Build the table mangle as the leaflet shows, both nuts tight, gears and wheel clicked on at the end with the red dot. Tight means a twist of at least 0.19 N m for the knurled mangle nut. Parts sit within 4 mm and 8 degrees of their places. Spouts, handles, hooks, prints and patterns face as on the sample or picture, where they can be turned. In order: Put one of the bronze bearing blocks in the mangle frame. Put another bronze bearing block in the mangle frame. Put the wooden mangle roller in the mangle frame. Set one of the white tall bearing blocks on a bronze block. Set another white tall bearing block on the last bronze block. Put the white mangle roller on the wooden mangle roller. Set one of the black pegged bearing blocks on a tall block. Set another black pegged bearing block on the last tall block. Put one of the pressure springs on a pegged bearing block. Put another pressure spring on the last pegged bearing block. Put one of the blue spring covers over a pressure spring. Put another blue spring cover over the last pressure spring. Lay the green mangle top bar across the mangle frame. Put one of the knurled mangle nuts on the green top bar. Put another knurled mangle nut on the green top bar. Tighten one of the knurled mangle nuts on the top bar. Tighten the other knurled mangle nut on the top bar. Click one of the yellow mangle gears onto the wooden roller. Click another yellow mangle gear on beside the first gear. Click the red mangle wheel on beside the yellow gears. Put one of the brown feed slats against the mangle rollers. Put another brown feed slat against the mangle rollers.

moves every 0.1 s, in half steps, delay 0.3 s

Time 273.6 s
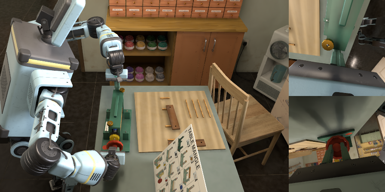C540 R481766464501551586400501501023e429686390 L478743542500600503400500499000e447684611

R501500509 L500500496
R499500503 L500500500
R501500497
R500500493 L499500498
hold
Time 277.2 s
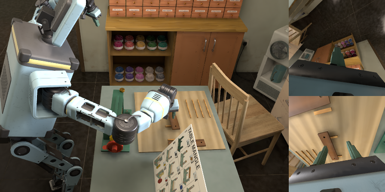C540 R547759515508598519401510490060e496704442 L442706659523594526424500565000e361681670

R512538516
R505534504
R503522501500500500500
R500512500
hold
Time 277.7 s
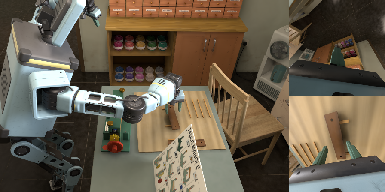C540 R556765530510599503401510487060e502705468 L442706659522594526424500565000e361681670

hold
hold
R500508500
R500516500
R500522500
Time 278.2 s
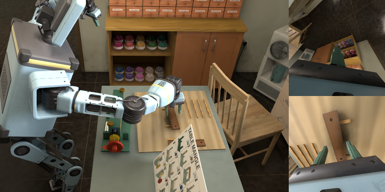C540 R556768530510599503401510487060e501707469 L442706659523594526424500565000e361681670

R501524497
R501520497
R500512500
R500506500
R500504500
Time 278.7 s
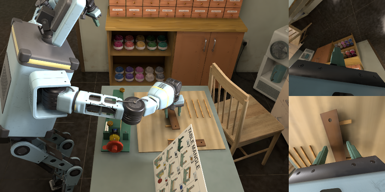C540 R556773529510599503401510487060e501709470 L442706659522594526424500565000e361681670

hold
hold
R500500500500500500460
R500500500500500500460
R500500500500500500460
R500500500500500500460
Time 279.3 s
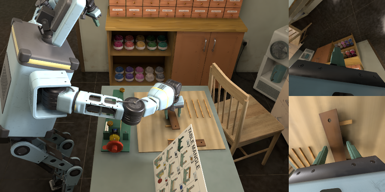C540 R556774530510599503401510487060e501710470 L442706659523594526424500565000e361681670

R500500500500500500490
R500500500500500500490
R500500500500500500490
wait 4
R500486500
R500470500
R493444497500490500500
R485428495499478503500
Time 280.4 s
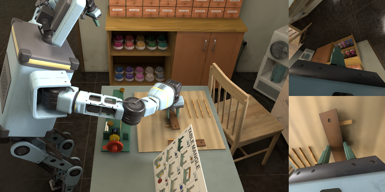C540 R556774530510599503401510487041e501710470 L442706659523594526424500565000e361681670

R473436490501460506500e502464468
R464458487501446509500
R458478485501438509500
R458490485501438509500
R458492485502438508500
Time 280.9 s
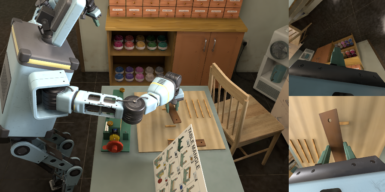C540 R553761528508600505405509471041e502703465 L442706659523594526424500565000e361680670

R457492484502438508500
R459492483502438508500
R459492483502438508500
R459492483504438507500
R458492485504438507500
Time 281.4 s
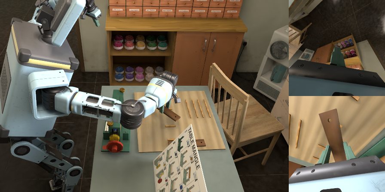C540 R542756524498600507436504423041e500701456 L442706659523594526424500565000e361680670

R459490483506438506500
R458490485509438506500
R459492483509438506500
R459492483509438506500
R459490483511438507500
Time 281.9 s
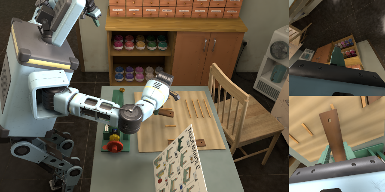C540 R531754520488599507489505401041e499701449 L442706659523594526424500565000e361680670

R458490485512438509500
R460492484514440508500e493498481
R460492484514440508500e492496479
R459490483516440507500e491498477
R457490484517440509500e491502482
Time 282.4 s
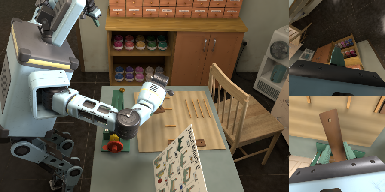C540 R520752515479597506545516412041e496702443 L442706659523594526424500565000e361680670

R459492483517440509500e491502482
R460490484517442509500
R462494483514446508500
R464498487513450506500
R465508488511458507500
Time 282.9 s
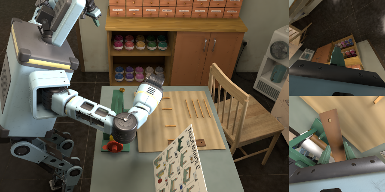C540 R508749511469595506583530453041e494701437 L442706659523594526424500565000e361680670

R468516489509468506500
R473524493507480503500
R477528497503488501500
R483524499
R488518500
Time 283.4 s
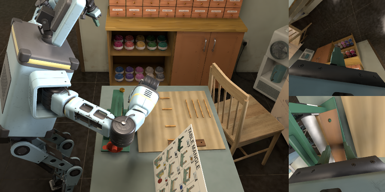C540 R499750507462592502592538495041e492703434 L442706659523594526424500565000e361681670

R493512500
R497508499
R498506501
hold
R500500500
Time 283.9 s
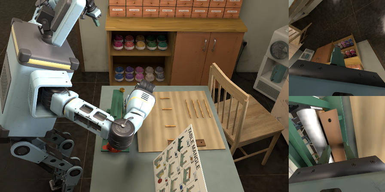C540 R495756507461592501592539500041e491706433 L442706659523594526424500565000e361681670

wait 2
R500500500
R497502499
R496506500
R494508501
R496508500
R497508499
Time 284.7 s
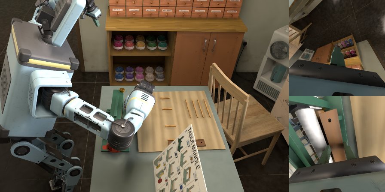C540 R494757506461592501592539500041e491706433 L442706659523594526424500565000e361681670

R497508499
R498508501
R500506500
hold
hold
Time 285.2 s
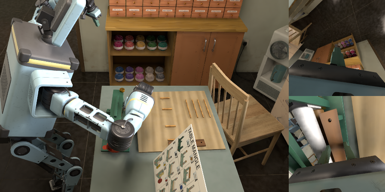C540 R493759506461592501592539500041e491707433 L442706659523594526424500565000e361681670

hold
R503500501501500502510
R503500501501500502504
hold
R503490501
R509476499
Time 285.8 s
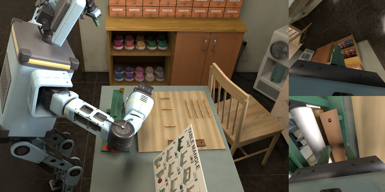C540 R493760507461592501592539500049e491707433 L442706659523594526424500565000e361681670

R522458498499504498500
R538448493495510496516
R562464486490524492500
R581490479486538488500e504480502
R593508472482546485500
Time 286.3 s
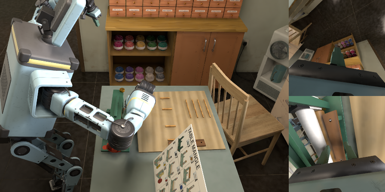C540 R496755506461592501592539499045e491706433 L442706659523594526424500565000e361681670

R597516467481552484500
R599520466481554484500
R601520467482554483500
R601520467481554481500
R601520467483556480500
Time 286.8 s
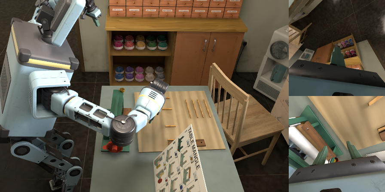C540 R517752500472596500589526462061e492701434 L442706659523594526424500565000e361680670

R601518467486556480500
R601518467488556479500
R600518468489556478500
R598520469491554477500
R587526471493548481500
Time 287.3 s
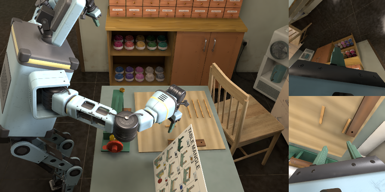C540 R544757491486599497560506420061e495702441 L442706659523594526424500565000e361680670

R570532476493538485500
R543538486494524490500
R522540494496512493500
R508532498
R503520501
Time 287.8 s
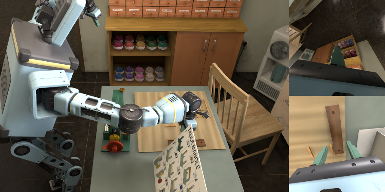C540 R568763483499600492517493402061e499703453 L442706659523594526424500565000e361680670

R501512502
hold
hold
R500500500
hold
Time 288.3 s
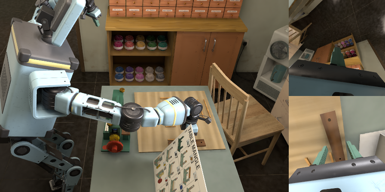C540 R571770482501600491511490401061e500706457 L442706659523594526424500565000e361680670

hold
R500508500
R500514500
R500520500
R500522500502500499500
R499518503
R501512502
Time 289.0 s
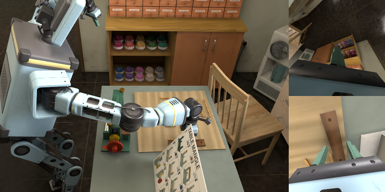C540 R571772483502600491511490401061e500707458 L442706659523594526424500565000e361680670

R500506500
R500504500
hold
R500500500
hold
